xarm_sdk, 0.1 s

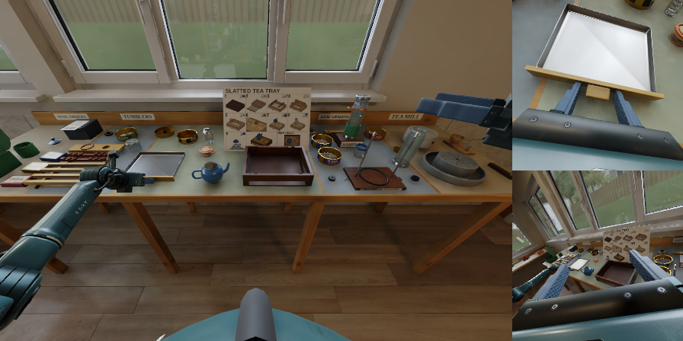R 439 -312 1205, 77 64 -7, 63 -77 -12, 110. L 665 451 818, 71 0 -71, 0 -100 0, 60. Base. Head 0 39. Camera 115 0 1317, 78 0 -63, 0 -100 0
right.set_servo_cartesian([439.0, -312.0, 1205.1, -120.2, -82.0, -20.2])
right.set_gripper_position(850)
left.set_servo_cartesian([664.6, 451.0, 817.6, -179.8, -44.9, -0.4])
left.set_gripper_position(462)
base.move(0.0, 0.0, 0.0)
head.move(-0.1, 39.1)

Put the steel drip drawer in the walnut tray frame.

left.set_servo_cartesian([665.3, 451.1, 817.6, -179.8, -44.9, -0.4])
base.move(0.1, -0.2, 0.0)
head.move(0.0, 39.1)
